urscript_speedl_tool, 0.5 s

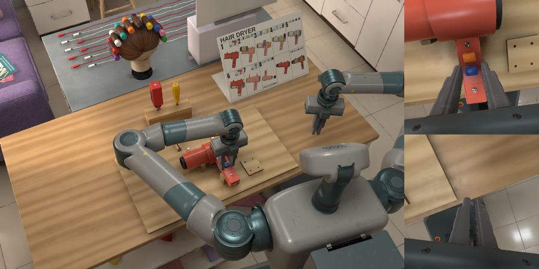R 432 1324 996, 0 100 -2, 100 0 -7, 6. L 98 1409 899, 0 100 0, 91 0 42, 32. Base. Camera 1502, 0 80 59, 100 0 0

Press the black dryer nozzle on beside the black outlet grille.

speedl(in_tool([-0.010, -0.147, 0.030, 0.08, -0.42, 0.52]), a=5) # right
rq_move(176) # right
speedl(in_tool([0.014, -0.021, -0.053, 0.00, 0.04, -0.07]), a=5) # left
rq_move(172) # left
set_base([0.000, 0.000, 0.000])
